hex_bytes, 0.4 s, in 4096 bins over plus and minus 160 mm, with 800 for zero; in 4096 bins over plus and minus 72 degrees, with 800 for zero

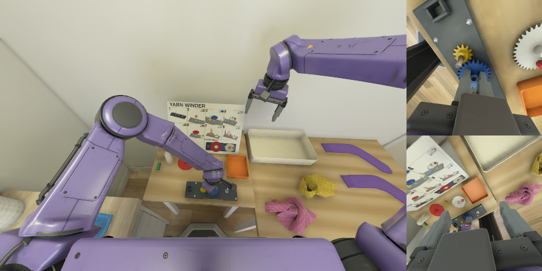R 224 364 395, 0 100 0, 91 0 -42, 94. L 45 681 205, 4 100 -3, 63 0 77, 16. Base. Head 0 52. Camera 728, 0 79 62, 100 0 0

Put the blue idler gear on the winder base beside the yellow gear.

8008008008008008000008097FE854800800800FF5800800800800800
